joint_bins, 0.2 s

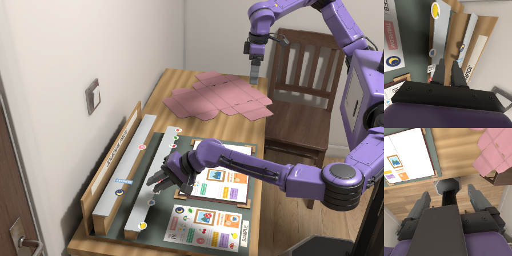R joints 143 24 58 96 106 100 -156, 458 -80 285, 0 0 -100, 0 -100 0, 94. L joints 87 62 88 85 48 48 115, 708 382 126, 76 1 -65, 65 0 76, 19. Torso joints 726. Base. Camera 455 1256 919, 14 -82 -55, -98 -18 2

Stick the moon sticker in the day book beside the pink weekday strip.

128 128 128 128 128 128 128 255 103 120 142 105 86 78 179 51 128 128 128 128
